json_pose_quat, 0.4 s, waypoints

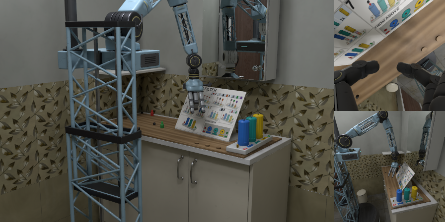R 611 -55 1031, 1 -3 -100, -79 -62 1, 35, tips 0 -33 157, 30 125 157, 0 25 160, -30 124 157. Base. Camera -1356 -1179 1493, 81 54 -20, 56 -83 0
{"arm": {"position": [0.611, -0.055, 1.031], "rotation": [0.011, 0.899, -0.438, 0.012], "gripper": 0.035, "thumb": [0.000, -0.033, 0.157], "index": [0.030, 0.125, 0.157], "middle": [0.000, 0.025, 0.160], "ring": [-0.030, 0.124, 0.157]}, "base": [0.000, 0.000, 0.000]}

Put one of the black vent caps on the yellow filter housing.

{"arm": {"position": [0.628, 0.070, 1.007], "rotation": [0.008, 0.978, -0.208, 0.019], "gripper": 0.029, "thumb": [0.000, -0.027, 0.158]}}
